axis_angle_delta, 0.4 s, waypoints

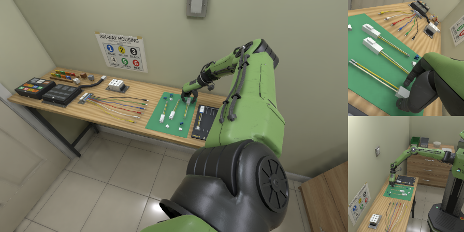R 383 -621 823, 0 0 -100, 93 37 0, 17, tips 15 24 125, 15 69 125, 6 43 74, -10 40 66. Head -55 48. Camera 95 -66 1386, 38 -55 -74, -82 -57 0

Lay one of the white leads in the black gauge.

position: 0.1 0.0 -0.2; rotation: 0.63 -0.21 -0.75 0.8; thumb: 0.1 0.0 0.0; index: 0.0 0.0 0.0; middle: 0.0 0.0 0.0; ring: 0.0 0.0 -0.1
